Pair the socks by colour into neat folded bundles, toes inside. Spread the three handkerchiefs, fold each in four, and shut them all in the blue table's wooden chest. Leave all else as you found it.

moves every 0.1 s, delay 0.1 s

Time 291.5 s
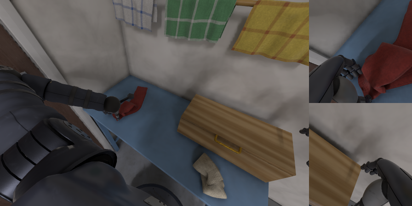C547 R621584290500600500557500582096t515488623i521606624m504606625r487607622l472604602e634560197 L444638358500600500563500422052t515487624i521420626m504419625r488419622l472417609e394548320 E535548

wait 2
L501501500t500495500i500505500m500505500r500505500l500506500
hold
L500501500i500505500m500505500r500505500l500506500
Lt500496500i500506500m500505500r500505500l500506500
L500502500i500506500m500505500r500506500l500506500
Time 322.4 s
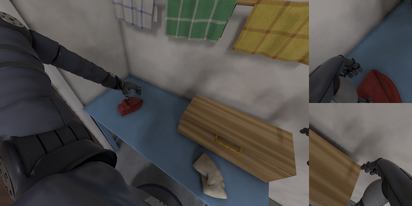C547 R621584290500600500557500582096t515488623i521606624m504606625r487607622l472604602e634560197 L470628385504600505431507428062t515492624i521415625m504415625r488414622l473412609e411522331 E535548

L491502489500501500500
L489500488
L488499489
L489499489499500501500
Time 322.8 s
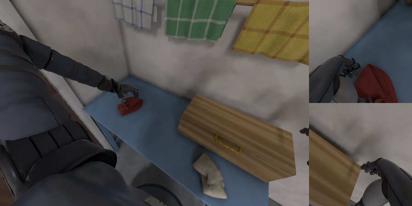C547 R621584290500600500557500582096t515488623i521606624m504606625r487607622l472604602e634560197 L465629380505600505430507429062t515492624i521415625m504415625r488414622l473412609e406523327 E535548

L490500489498500502500
L492500491497500503500
L494500494496500503500
L496500496497500503500
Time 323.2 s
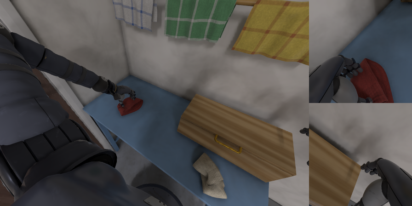C547 R621584290500600500557500582096t515488623i521606624m504606625r487607622l472604602e634560197 L461629376501600501430501428062t515492624i521415625m504415625r488414622l473412609e406519326 E535548

hold
hold
hold
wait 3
Le495504498
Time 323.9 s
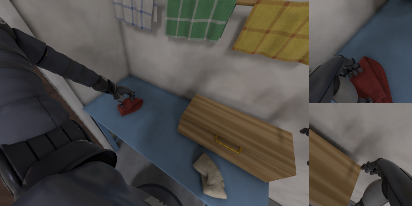C547 R621584290500600500557500582096t515488623i521606624m504606625r487607622l472604602e634560197 L461629375500600500430500428062t515492624i521415625m504415625r488414622l473412609e408518326 E535548

hold
L500500500
Le496503498
hold
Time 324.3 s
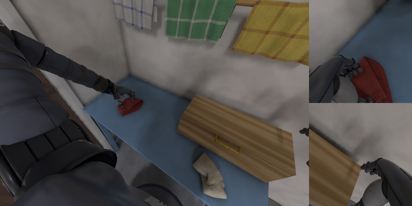C547 R621584290500600500557500582096t515488623i521606624m504606625r487607622l472604602e634560197 L461629375499600500430500428062t515492624i521415625m504415625r488414622l473412609e406519325 E535548

hold
Le495504497
hold
Le493506496
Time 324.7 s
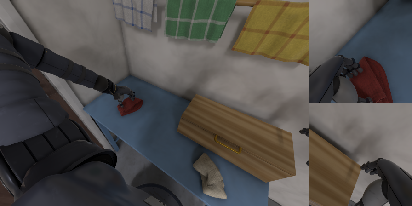C547 R621584290500600500557500582096t515488623i521606624m504606625r487607622l472604602e634560197 L461629375500600500430500428062t515492624i521415625m504415625r488414622l473412609e404521324 E535548

Le490509494
hold
Le490511494
Le486515491
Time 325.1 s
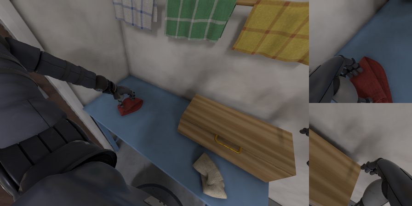C547 R621584290500600500557500582096t515488623i521606624m504606625r487607622l472604602e634560197 L461629375499600500430500428062t515492624i521415625m504415625r488414622l473412609e400525322 E535548

Le486518491
Le487518491
Le488518491
Le490516492
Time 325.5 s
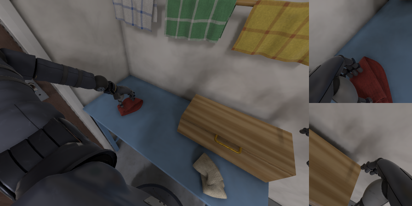C547 R621584290500600500557500582096t515488623i521606624m504606625r487607622l472604602e634560197 L461629375500600500430500428062t515492624i521415625m504415625r488414622l473412609e395533318 E535548

Le493515494
Le492513493
Le494512494
Le495511495
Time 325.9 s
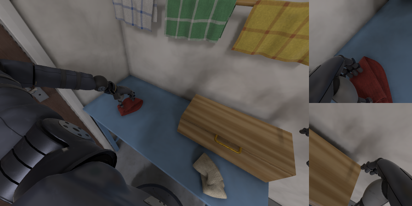C547 R621585290500600500557500582096t515488623i521606624m504606625r487607622l472604602e634561197 L461629375500600500430500428062t515492624i521415625m504415625r488414622l473412609e391539315 E535548

Le495510495
hold
Le498505498
hold
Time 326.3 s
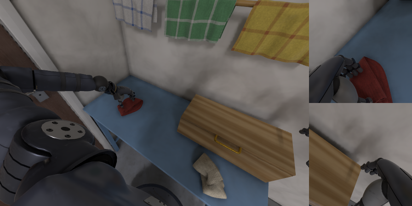C547 R621585290500600500557500582096t515488623i521606624m504606625r487607622l472604602e634560197 L461629375500600500430500428062t515492624i521415625m504415625r488414622l473412609e390542314 E535548

hold
hold
hold
L502499502
L504499504500499499500
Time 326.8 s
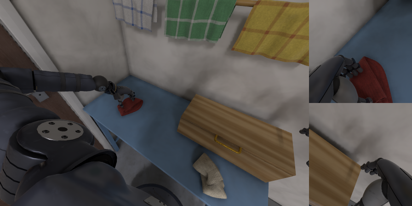C547 R621584290500600500557500582096t515488623i521606624m504606625r487607622l472604602e634560197 L461629375499600500430500428062t515492624i521415625m504415625r488414622l473412609e390543314 E535548

L503501504
L501503502
L501507500
L501509499
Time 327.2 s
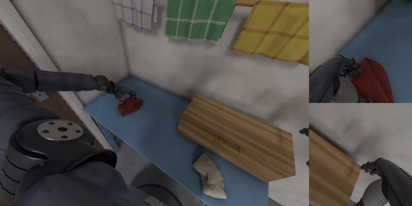C547 R621584290500600500557500582096t515488623i521606624m504606625r487607622l472604602e634560197 L462630377500600500431500428062t515492624i521415625m504415625r488414622l473412609e391544315 E535548

L500506500
hold
hold
hold
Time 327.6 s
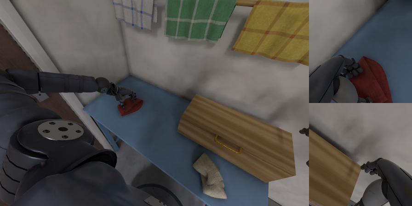C547 R621584290500600500557500582096t515488623i521606624m504606625r487607622l472604602e634560197 L462632377500600500431500428062t515492624i521415625m504415625r488414622l473412609e391545316 E535548

L500500500
L500501500
hold
L500501500
L500502500
hold
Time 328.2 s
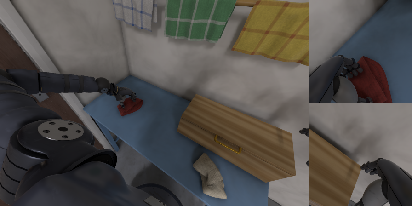C547 R621584290500600500557500582096t515488623i521606624m504606625r487607622l472604602e634560197 L462633377500600500431500428062t515492624i521415625m504415625r488414622l473412609e391545316 E535548

L500501500
hold
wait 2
L500501500
L500502500
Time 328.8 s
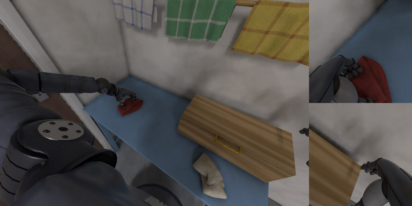C547 R621584290500600500557500582096t515488623i521606624m504606625r487607622l472604602e634560197 L462633377500600500431500428062t515492624i521415625m504415625r488414622l473412609e391545316 E535548

L499503500
L500503500
L500503500500501500500
L500503500
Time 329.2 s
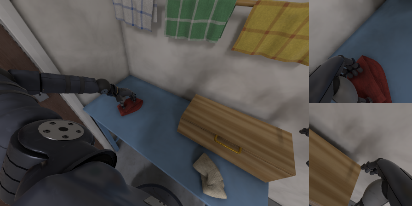C547 R621584290500600500557500582096t515488623i521606624m504606625r487607622l472604602e634560197 L462634377500600500431500428062t515492624i521415625m504415625r488414622l473412609e392545316 E535548

L500503500
L500503499
L499503499
L500504500t500499501
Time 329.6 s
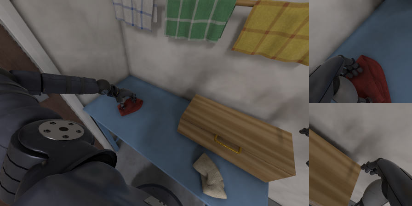C547 R621584290500600500557500582096t515488623i521606624m504606625r487607622l472604602e634560197 L462635377500600500430500428062t515492624i521415625m504415625r488414622l473412609e392546317 E535548

L500503500
hold
L500500500
hold
